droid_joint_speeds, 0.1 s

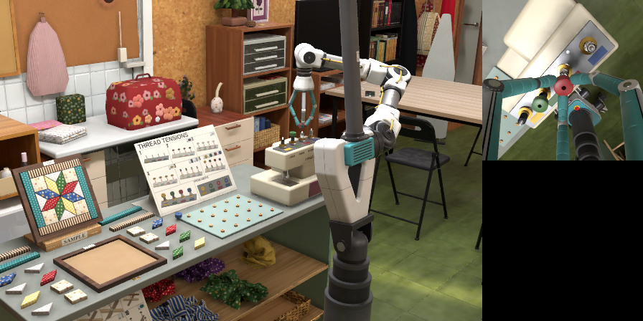R joints 150 64 -115 113 118 -102 -144, 500 -351 1065, 0 0 -100, -98 -19 0, 21, tips 0 -16 199, 15 9 199, -15 9 199. Torso joints 238. Base. Camera -963 1561 1717, 65 -69 -32, -72 -69 1

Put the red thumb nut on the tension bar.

[-0.05, -0.05, -0.02, -0.06, 0.03, -0.03, -0.02, 0.97, 0.000, 0.000, 0.000, 0.000, 0.000, 0.000, 0.000, 0.000, 0.000, 0.000, 0.000, 0.000, 0.00]
